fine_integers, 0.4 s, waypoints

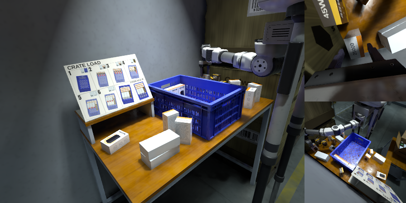R 839 -358 951, 0 0 -100, 8 100 0, 70. Base. Camera -55 861 1327, 76 -53 -39, -60 -80 -9
83936,-35847,95106,1277,31372,-45,7037,0,0,0

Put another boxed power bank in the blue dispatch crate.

83922,-35850,93299,1281,31370,-60,4169,-50,43,-1
